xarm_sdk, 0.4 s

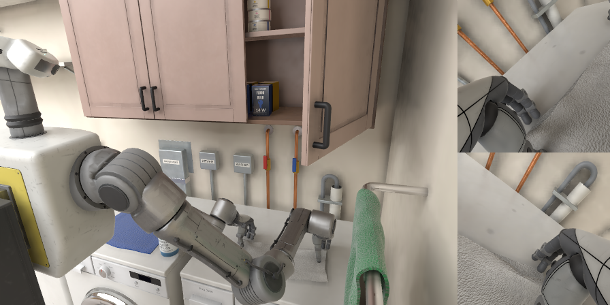R 636 -573 26, 5 0 -100, 100 -2 5, 71, tips 12 12 134, 24 107 136, 7 91 135, -11 88 131. L 620 -284 22, 6 -1 -100, -97 22 -6, 45, tips 14 -20 134, 25 -81 135, 7 -82 135, -11 -82 131. Camera -328 -644 754, 87 38 -32, 39 -92 -5
right.set_servo_cartesian([636.1, -573.3, 25.5, 177.4, 0.0, 88.8])
right.set_gripper_position(583)
right.move_thumb(12.2, 11.6, 133.6)
right.move_index(24.5, 107.1, 136.4)
right.move_middle(6.7, 90.7, 135.1)
right.move_ring(-11.2, 88.0, 130.9)
left.set_servo_cartesian([620.3, -283.6, 22.4, -176.6, -0.1, -102.8])
left.set_gripper_position(372)
left.move_thumb(13.6, -19.8, 133.7)
left.move_index(25.0, -81.2, 135.2)
left.move_middle(6.7, -81.5, 135.2)
left.move_ring(-11.2, -81.6, 131.1)

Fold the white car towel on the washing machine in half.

right.set_servo_cartesian([634.9, -574.2, 22.9, 176.7, 0.1, 89.7])
right.set_gripper_position(508)
right.move_thumb(13.3, 16.8, 133.6)
right.move_index(24.8, 112.0, 134.5)
right.move_middle(6.7, 82.7, 135.1)
right.move_ring(-11.2, 79.9, 130.9)
left.set_servo_cartesian([620.0, -284.1, 21.2, -176.4, -0.1, -102.8])
left.set_gripper_position(374)
left.move_thumb(13.5, -19.8, 134.3)
left.move_index(24.9, -81.2, 135.2)
left.move_middle(6.7, -81.7, 135.2)
left.move_ring(-11.2, -81.6, 131.2)
